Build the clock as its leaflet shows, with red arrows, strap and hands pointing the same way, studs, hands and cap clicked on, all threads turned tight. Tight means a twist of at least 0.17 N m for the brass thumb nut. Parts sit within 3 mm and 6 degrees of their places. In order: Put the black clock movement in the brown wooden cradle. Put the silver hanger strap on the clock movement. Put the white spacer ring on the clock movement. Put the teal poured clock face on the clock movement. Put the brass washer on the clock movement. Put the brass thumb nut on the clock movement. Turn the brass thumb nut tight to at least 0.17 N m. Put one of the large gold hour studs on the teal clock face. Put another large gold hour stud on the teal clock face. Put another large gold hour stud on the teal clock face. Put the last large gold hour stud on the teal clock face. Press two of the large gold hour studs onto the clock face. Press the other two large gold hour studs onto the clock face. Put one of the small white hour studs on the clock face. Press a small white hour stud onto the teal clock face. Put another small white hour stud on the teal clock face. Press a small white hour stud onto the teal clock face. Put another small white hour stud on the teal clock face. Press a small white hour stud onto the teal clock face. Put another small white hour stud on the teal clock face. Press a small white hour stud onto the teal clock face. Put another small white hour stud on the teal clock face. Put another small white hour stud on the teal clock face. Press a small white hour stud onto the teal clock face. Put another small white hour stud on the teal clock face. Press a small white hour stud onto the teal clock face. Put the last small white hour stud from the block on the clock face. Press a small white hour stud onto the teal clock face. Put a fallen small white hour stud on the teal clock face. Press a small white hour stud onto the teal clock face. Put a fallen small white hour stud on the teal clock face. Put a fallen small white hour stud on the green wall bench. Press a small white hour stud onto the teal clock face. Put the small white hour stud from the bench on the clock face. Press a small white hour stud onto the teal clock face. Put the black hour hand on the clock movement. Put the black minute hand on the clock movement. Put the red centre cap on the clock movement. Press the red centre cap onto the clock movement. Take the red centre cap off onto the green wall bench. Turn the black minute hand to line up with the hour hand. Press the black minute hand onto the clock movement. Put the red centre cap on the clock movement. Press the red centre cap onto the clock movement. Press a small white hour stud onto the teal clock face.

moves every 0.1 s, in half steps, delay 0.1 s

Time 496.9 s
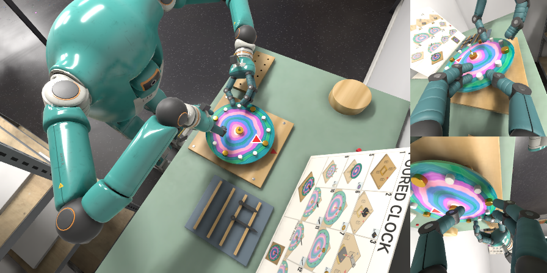C565 R491671339537587534432500573050t500466646i512533647m488533646e421632263 L512674360487528405413543525023t500522645i512482647m488482647e507665489

L500476500t500499500
L500476500t500495499
L500478500
L500482500
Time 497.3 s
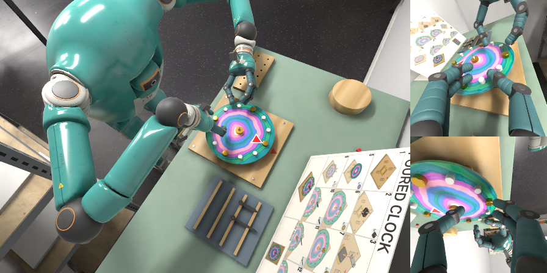C565 R491671339537587534432500573050t500466646i512533647m488533646e421632263 L512670360487528405413543525024t500523647i512482647m488482647e508662489

L500488500t500498499
hold
hold
hold
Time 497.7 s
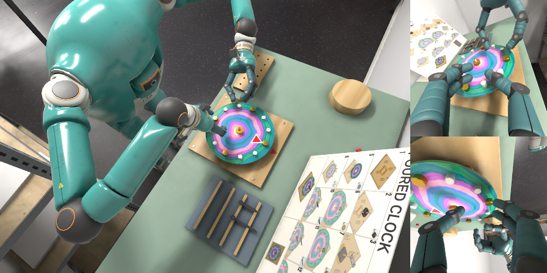C565 R491671339537587534432500573050t500466646i512533647m488533646e421632263 L512667360487528405413543525020t500519645i512482647m488482647e509661489

Rt500509500i500491500m500492500 L502498516512496512500
R502498500500498500500t500512500i500488500m500488500 L505494534526490524500e506434522
R506492506490484498500t500513500i500488500m500488500 L507488550539482535500
R512488512480468496500t500505498i500496499m500497499 L509488560547476541500
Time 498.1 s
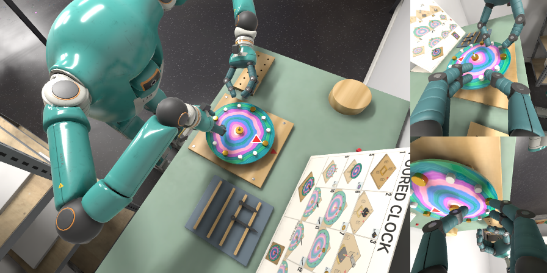C565 R491670339536587534430501572033t500475646i512525647m488525647e421632263 L512667365487539409408529525020t500519645i512482647m488482647e509654492

R520488516470450494500t500517494i500487496m500488496 L511488564551472543500
R524490520462436495500t500505499i500497499m500497499 L509486564549468541500
R526494522462428495500t500516495i500488497m500488497 L509486564549462537500
R526498524464426497500t500494503i500503502m500502502 L509488562549460535500
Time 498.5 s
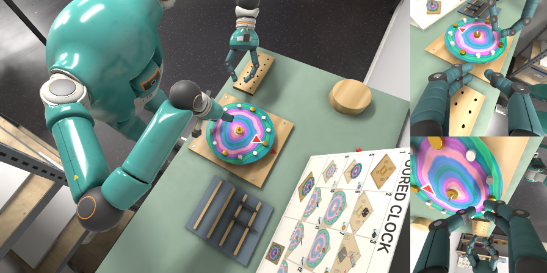C565 R495668343527593526408517536013t500487643i512516645m488517644e433629268 L514664379490565425401492507020t500519645i512482647m488482647e509635496

R526502524466424501500 L509488562548456531500
R526504522468424502500 L509488562548454527500
R526504522470424502500 L509488562548452523500
R526504522474422504500 L509488560546450521500
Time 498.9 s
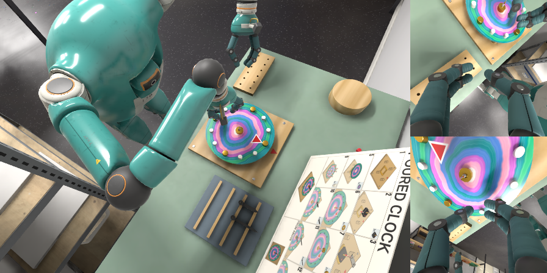C565 R501669347514598514404517476019t500482645i512518646m488518646e447626278 L516662394494586450409475467020t500519645i512482647m488482647e508624496

R526504524476422508500t500499500 L507490560546448515500
R524508522478424510500 L507490560546446511500
R518512516486442508500 L509490560544446505500
R512516510492466506500 L507490556540448503500
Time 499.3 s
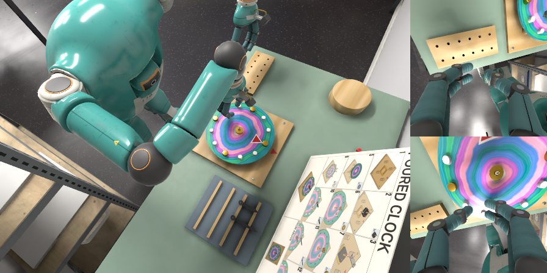C565 R506670352502600502432503427020t500481645i512518646m488518646e458624290 L517660407498598480433483428020t500519645i512482647m488482647e511621492

R504512504496486502500 L505492542532460500500
L504496526522474498500
L502498514510486500500
hold
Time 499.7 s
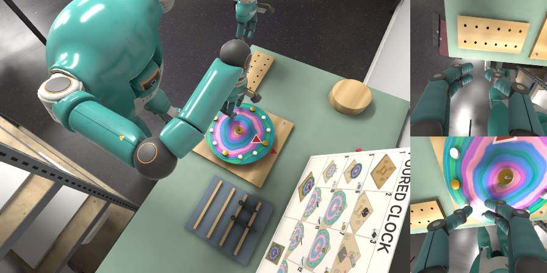C565 R506672352500600500440500420021t500481645i512518646m488518646e461625294 L518659416500600500454500411020t500519645i512482647m488482647e513619489

hold
hold
R502508500
R504518500
R504522500
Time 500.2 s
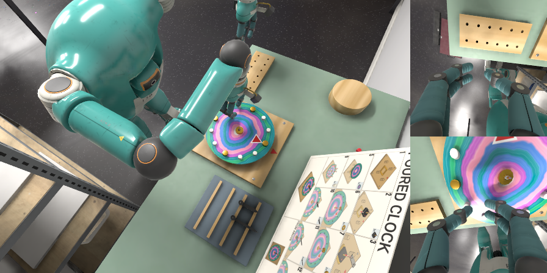C565 R507673352500600500440500420021t500481645i512518646m488518646e461625294 L518659416500600500455500411020t500519645i512482647m488482647e513619489

R500522500
R500528498
R500532498t500496502
R498532496t500494503
